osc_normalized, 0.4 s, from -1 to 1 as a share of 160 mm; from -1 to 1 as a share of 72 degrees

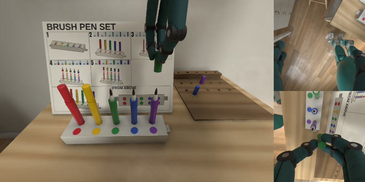R 349 -157 221, 0 -1 -100, 97 -23 0, 4, tips 0 -10 145, 12 12 146, -12 11 146. L 313 358 418, 0 0 -100, 0 -100 0, 126, tips 0 75 145, 12 -74 147, -12 -74 147. Base. Head -24 37. Camera 188 -36 277, 73 -33 -60, -41 -91 0

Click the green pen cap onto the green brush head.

[0.096, 0.547, -0.010, 0.000, 0.000, 0.000, 1.00, 0.000, 0.000, 0.000, 0.000, 0.000, 0.000, 0.000, 0.000, 0.000, 0.000, 0.000, 0.000, 0.000, 0.000, 0.000, -1.00, 0.000, 0.000, 0.000, 0.000, 0.000, 0.000, 0.000, 0.000, 0.000, 0.000, 0.000, 0.000, 0.000, 0.000]
